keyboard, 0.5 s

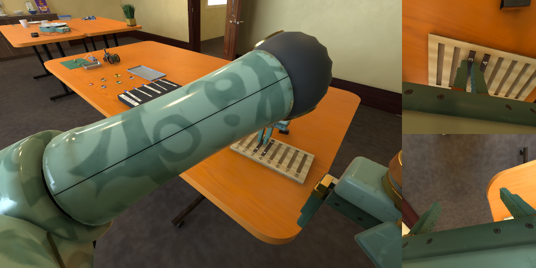R 192 259 81, 1 100 -1, -66 1 75, 110. L 204 384 448, 0 100 0, 79 0 -62, 9. Camera 1147, 0 63 78, 100 0 0

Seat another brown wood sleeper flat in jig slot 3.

L> a1 f1 z15
